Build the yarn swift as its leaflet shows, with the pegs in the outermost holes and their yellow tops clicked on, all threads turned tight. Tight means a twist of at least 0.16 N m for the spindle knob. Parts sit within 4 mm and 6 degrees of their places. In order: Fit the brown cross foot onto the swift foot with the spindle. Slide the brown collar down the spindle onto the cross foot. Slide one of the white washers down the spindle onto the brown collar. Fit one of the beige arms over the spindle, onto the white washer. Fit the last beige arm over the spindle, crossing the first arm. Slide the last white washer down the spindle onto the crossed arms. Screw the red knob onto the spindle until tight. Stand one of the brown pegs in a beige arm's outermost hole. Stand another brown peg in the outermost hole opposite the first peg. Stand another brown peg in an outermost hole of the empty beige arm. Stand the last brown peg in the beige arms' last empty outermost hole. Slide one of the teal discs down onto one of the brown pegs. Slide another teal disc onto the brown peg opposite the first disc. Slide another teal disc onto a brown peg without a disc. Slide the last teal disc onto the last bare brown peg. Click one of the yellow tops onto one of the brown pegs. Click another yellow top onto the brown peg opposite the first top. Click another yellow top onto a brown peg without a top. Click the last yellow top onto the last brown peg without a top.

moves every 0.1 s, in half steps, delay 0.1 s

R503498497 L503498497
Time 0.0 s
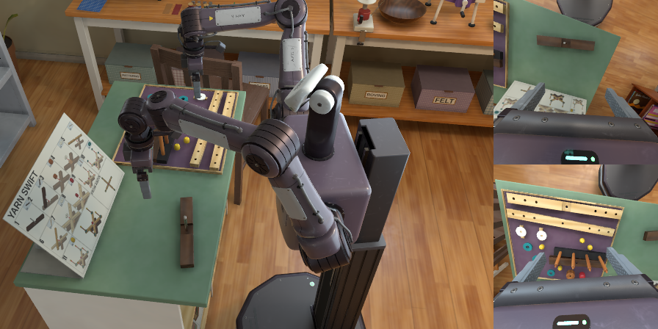C547 R455760584500600500511500401110e530681567 L433742460500600500511500401110e510670417

R503496497 L503496497
R501488499e494490500 L503490497e496494504
R501478499e494480500 L504480499e494482503
R504468499e496470501 L504470499e494472503
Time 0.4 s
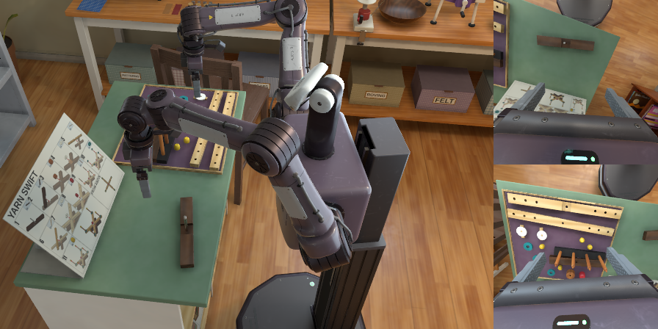C547 R455758584500600500511500401110e529680567 L433740460500600500511500401110e510669417

R504460499e496464501 L503462497e496466504
R503452497e493458499 L503452497e497462506
R503446497e493456496 L503446500e499460507
R503452497e494458497 L501452499e497462506
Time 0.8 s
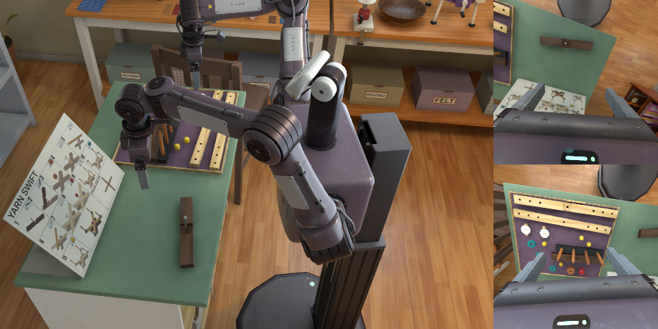C547 R455747584500600500511500401110e529669566 L434729461500600500511500401110e510659417

R503458497e494460500 L503458497e494464503
R501460499e494460500 L503460497e494464503
R501458499e494460500 L503458497e496462504
R504456499e494460500 L503458497e496462504
